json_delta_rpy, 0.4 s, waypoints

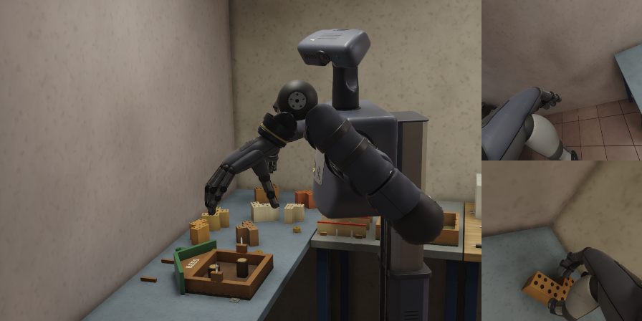R 195 -839 89, 0 0 -100, 12 -99 0, 44, tips 15 17 124, 24 77 125, 6 76 125, -10 40 66, -22 39 59. L 353 495 427, 0 0 -100, -100 0 0, 96, tips 15 12 123, 21 -106 124, 4 -106 125, -13 -107 122, -28 -104 102. Base. Camera 410 1638 797, -5 -97 -24, -100 6 -4

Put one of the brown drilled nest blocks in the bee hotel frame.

{"right": {"position": {"x": -1.3, "y": -0.3, "z": -6.2}, "grip": 0.45, "thumb": {"thumb_x": 0.1, "thumb_y": 2.4, "thumb_z": 0.0}, "index": {"index_x": 0.0, "index_y": -2.4, "index_z": 0.0}, "middle": {"middle_x": 0.0, "middle_y": -2.4, "middle_z": 0.0}, "ring": {"ring_x": -0.1, "ring_y": 0.1, "ring_z": -0.2}, "little": {"little_x": 0.5, "little_y": -0.8, "little_z": 0.1}}, "left": {"position": {"x": 0.5, "y": 0.1, "z": -0.1}}}
